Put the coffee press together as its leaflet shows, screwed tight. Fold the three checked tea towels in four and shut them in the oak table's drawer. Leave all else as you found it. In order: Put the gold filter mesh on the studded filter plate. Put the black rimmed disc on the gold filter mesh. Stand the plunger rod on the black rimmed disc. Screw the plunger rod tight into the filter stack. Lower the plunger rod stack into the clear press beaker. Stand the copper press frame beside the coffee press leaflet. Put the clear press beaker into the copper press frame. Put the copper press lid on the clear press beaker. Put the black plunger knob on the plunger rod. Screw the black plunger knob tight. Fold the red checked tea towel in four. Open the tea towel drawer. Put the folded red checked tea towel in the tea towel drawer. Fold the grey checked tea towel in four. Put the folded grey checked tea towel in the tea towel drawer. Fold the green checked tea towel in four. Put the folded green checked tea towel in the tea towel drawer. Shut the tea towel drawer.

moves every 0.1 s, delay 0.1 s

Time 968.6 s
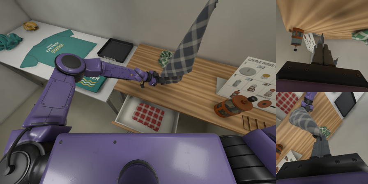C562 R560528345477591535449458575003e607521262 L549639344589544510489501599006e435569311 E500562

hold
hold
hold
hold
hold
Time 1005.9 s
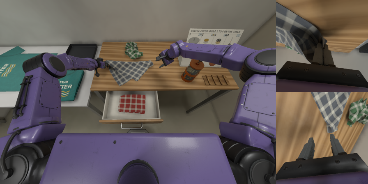C562 R542637385473588538449453572047e598556299 L431658407532564570409500542006e417566307 E500562

hold
R499501500
hold
hold
L500501500
hold
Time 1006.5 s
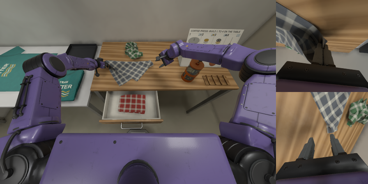C562 R541637385473588538449453572047e597556299 L431658407532564570409500542006e417566307 E500562

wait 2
L502501500 B500500501
R498501501 L503501499 B501500503
R496501501500499500500 L504501499 B502500505
R494501502 L504501498500501500500 B504500508
R492501502500498500500 L505501498 B505500510
R492501502 L508501497500502500500 B506500513
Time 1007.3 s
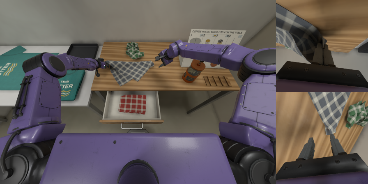C562 R540637386473588538448453572047e597556299 L432658407532564570409500542006e417565308 E500562

R492501502 L511501497500502500500 B506500515
R493501501500499500500 L515501496500503500500 B507500517
R493500501 L520500497500503500500 B507500518
R494501501500499500500 L523500497500503500500 B508500520
R494501502500499500500 L526501498500504500500 B509500521
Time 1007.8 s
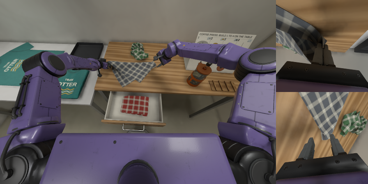C562 R537637386472588537447453571047e595556300 L438658406534564568411500545006e418564308 E500562

R495501501 L527501497500504500500 B510500523
R495501501500499500500 L529501497500505500500 B511500524
R495501501500499500500 L531501496500505500500 B511500525
R496501501 L533500496500505499500e508500502 B511500525
R497501501 L535501495500505499500e508501502 B511500526
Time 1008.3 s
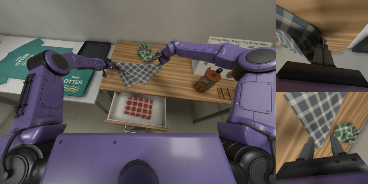C562 R535637387471588537446453570047e594557300 L450658404539564566414499551006e422564309 E500562

R498500500 L536501494500506500500e509501502 B511500526
L537501494500506500500 B511500526
L537501494500506500500 B511500526
L537500493500506500500 B511500526
L536501493500506500500 B511500525
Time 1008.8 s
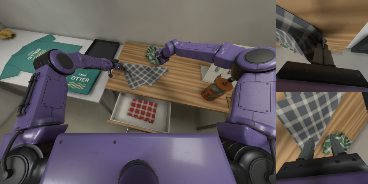C562 R534637387471588537446453570047e593557300 L466658402545564562419500558006e427564310 E500562

R501501500 L536501493500506500500 B510500524
R502501499 L536501493500505500500 B510500522
R503501499 L535501493500505500500 B509500521
R504501498 L533500493500505500500 B509500520
R505501499 L531501493500505500500e511503501 B508500519
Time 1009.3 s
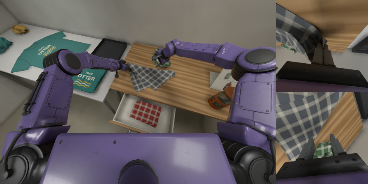C562 R534637387471588537446453570047e594557300 L482658399549564558424500565006e434564310 E500562

R505500499500501500500 L529500493500505500500 B507500516
R505500499 L526501493500504500500 B506500514
R506500498 L524500494500504500500 B505500512
R507501498500501500500 L522501495500504500500 B505500510
R508501498500502500500 L519501496 B504500507
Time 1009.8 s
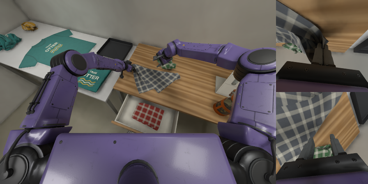C562 R537637386472588537447453570047e595557300 L494658396553564555428500570006e439565310 E500562

R508501498 L516501497500503500500 B503500505
R508501498 L513500498
R507500497500501500500 L510500499
R507500498 L508500499500501500500
R506501498500501500500 L506501500
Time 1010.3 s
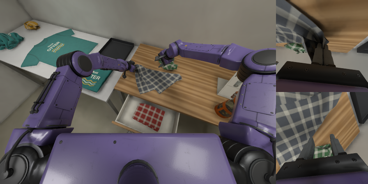C562 R540637386472588538448453572047e597556299 L500658395555564553431500572006e443565310 E500562

hold
hold
hold
hold
hold
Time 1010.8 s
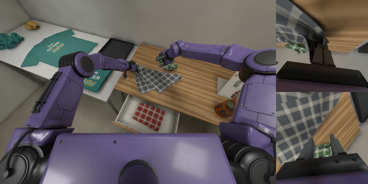C562 R541637385473588538449453572047e598556299 L501658395555565553431500573006e445566310 E500562

hold
hold
hold
hold
hold
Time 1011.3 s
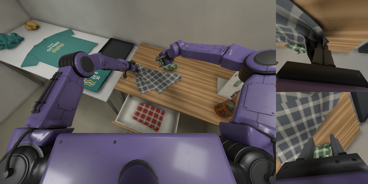C562 R541637385473588538449453572047e597556299 L501658395555565553431500573006e445566310 E500562

hold
hold
R499501498499502500495
R498501495498505501500
R495501491496510501500
